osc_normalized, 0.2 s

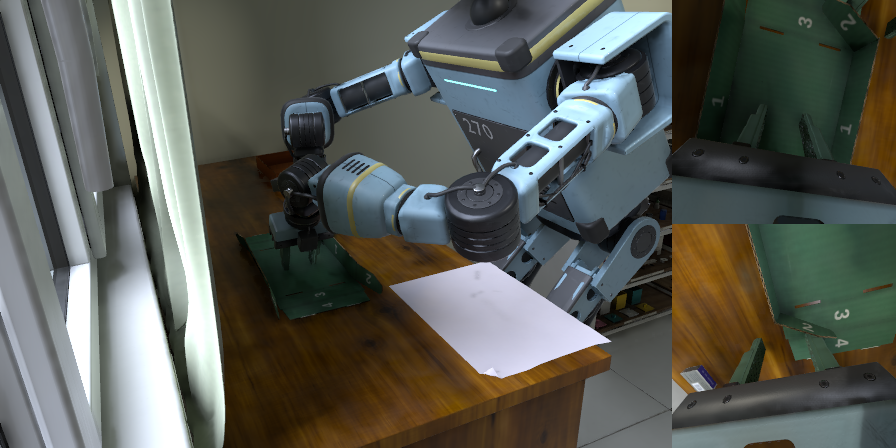R 453 -161 24, 0 0 -100, 100 -3 0, 54. L 538 -18 17, -1 -44 -90, -100 2 0, 44. Base. Camera 807 927 492, -32 -87 -38, -93 37 -6

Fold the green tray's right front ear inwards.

[0.084, 0.160, 0.003, 0.000, 0.005, 0.001, 0.17, 0.000, 0.000, 0.000, 0.000, 0.000, 0.000, 0.20, 0.000, 0.000, 0.000]
